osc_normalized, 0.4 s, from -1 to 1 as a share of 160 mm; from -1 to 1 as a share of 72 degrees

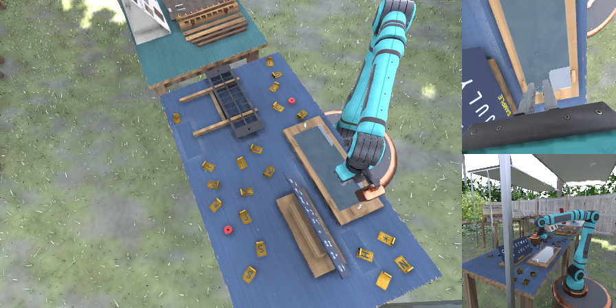R 412 219 962, 0 1 -100, -97 26 0, 16. Base. Camera 905 352 1918, -22 -44 -87, -80 60 -10

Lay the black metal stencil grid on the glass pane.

[-0.191, -0.311, 0.017, 0.000, 0.000, 0.000, 0.71, 0.000, 0.000, 0.000]
